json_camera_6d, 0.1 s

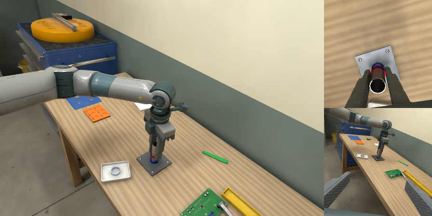R 45 367 130, -12 -27 96, 99 -6 11, 128. L -25 169 750, -11 81 58, 53 54 -65, 34. Camera 1422, 11 -81 -57
{"right": {"position": [0.045, 0.367, 0.130], "rotation": [-0.030, -0.961, -0.274, 0.993, -0.061, 0.106], "gripper": 0.128}, "left": {"position": [-0.025, 0.169, 0.750], "rotation": [0.842, -0.238, 0.485, 0.530, 0.539, -0.655], "gripper": 0.034}}

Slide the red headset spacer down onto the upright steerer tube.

{"right": {"position": [0.045, 0.367, 0.130], "rotation": [-0.031, -0.961, -0.275, 0.993, -0.062, 0.105], "gripper": 0.128}, "left": {"position": [-0.027, 0.183, 0.759], "rotation": [0.841, -0.235, 0.488, 0.531, 0.534, -0.658], "gripper": 0.000}}
